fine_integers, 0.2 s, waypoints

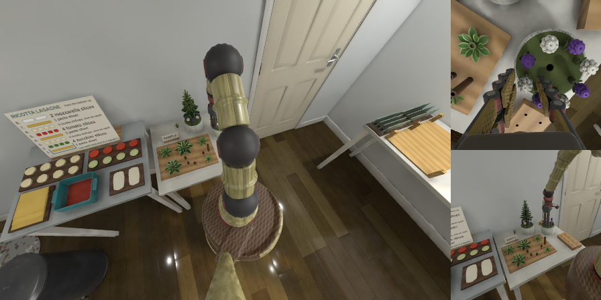R 442 -428 138, 0 0 -100, -6 -100 0, 33. Base. Camera 13 129 959, 27 -43 -86, -84 -54 0
44191,-42796,13819,-31395,874,-10,3280,0,0,0

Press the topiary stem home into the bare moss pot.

44255,-42826,14813,-31402,845,-16,3282,-5,-5,0
